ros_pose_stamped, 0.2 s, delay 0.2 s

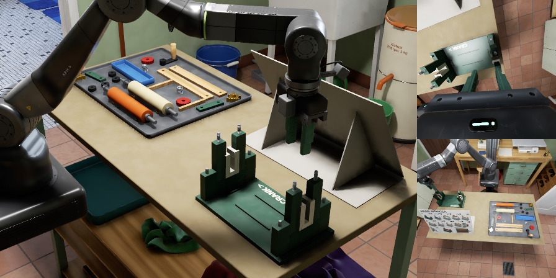R 479 -526 244, 0 -1 -100, -15 -99 1, 41. Base. Camera -288 -1275 890, 50 70 -51, 81 -59 -1
pose: {position: {x: 0.4785, y: -0.5260, z: 0.2440}, orientation: {x: 0.997, y: -0.075, z: -0.001, w: 0.003}}
gripper: {position: 0.0408}
base: {forward: 0.0000, left: 0.0000, turn_left: 0.000}

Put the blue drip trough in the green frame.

pose: {position: {x: 0.4928, y: -0.4286, z: 0.2533}, orientation: {x: 0.989, y: -0.148, z: 0.000, w: 0.001}}
gripper: {position: 0.0448}
base: {forward: 0.0000, left: 0.0001, turn_left: 0.000}
